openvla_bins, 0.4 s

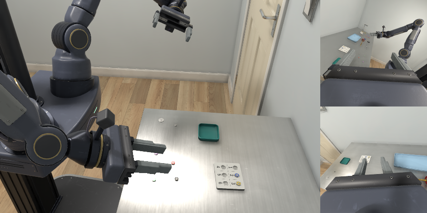R 3 106 588, 90 18 40, 20 63 -75, 41. L 40 -256 970, -10 65 -75, -92 -35 -18, 110. Camera 671, -1 -80 -60

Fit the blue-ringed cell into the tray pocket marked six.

184 139 172 118 109 160 49 128 128 128 128 128 128 255
